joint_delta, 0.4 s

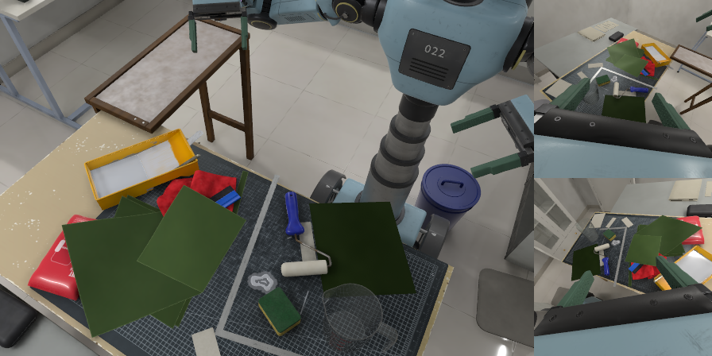R joints -17 59 65 120 -76 91 -14, 323 -456 1154, 67 44 -59, 51 -86 -6, 110. L joints 48 42 -11 135 -97 85 4, 388 140 1190, 48 -73 -49, -86 -49 -11, 110. Torso joints 291. Camera 1006 83 1762, -52 -31 -80, -51 86 0

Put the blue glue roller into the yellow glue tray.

R501504501498502501502500 L506499499498502502502500 T490
